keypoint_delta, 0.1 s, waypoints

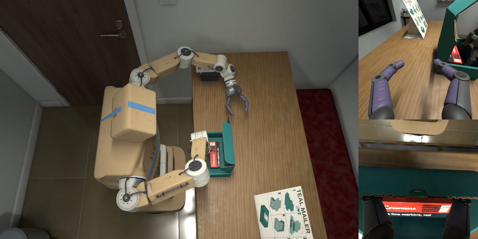R 114 1483 409, 14 99 1, -2 -1 100, 105, tips 0 -62 146, 0 60 146. L 298 1346 621, 25 32 -91, -96 0 -27, 63, tips 0 41 146, 0 -39 146. Base. Camera 1501, -2 92 39, 100 3 0

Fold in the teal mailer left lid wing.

R500508500499499495500500504t500501500i500501501 L501501478493498500503498500t500500500i500497500 B500500500
